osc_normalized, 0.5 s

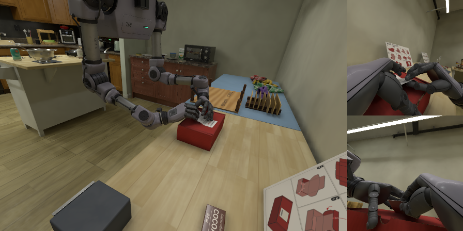R 431 -11 929, 69 67 -29, 46 -10 88, 0, tips 15 39 124, 21 52 125, 5 52 124, -11 48 120, -28 49 110. L 430 6 914, -16 -81 -56, -81 43 -39, 96, tips 18 13 123, 26 -105 125, 5 -106 126, -16 -106 122, -40 -101 103. Base. Camera 640 -673 1241, -40 81 -44, 88 47 7

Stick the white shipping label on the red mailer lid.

[0.000, 0.000, 0.000, 0.000, 0.000, 0.000, 0.52, 0.003, -0.092, 0.001, 0.007, 0.088, -0.001, 0.000, 0.078, 0.007, -0.008, 0.098, 0.006, -0.024, 0.087, 0.006, 0.000, 0.000, 0.000, 0.000, 0.000, 0.000, -0.87, -0.013, -0.004, -0.005, 0.000, 0.000, 0.000, 0.000, 0.000, 0.000, 0.000, 0.000, 0.000, -0.003, -0.005, -0.009, 0.000, 0.000, 0.000]
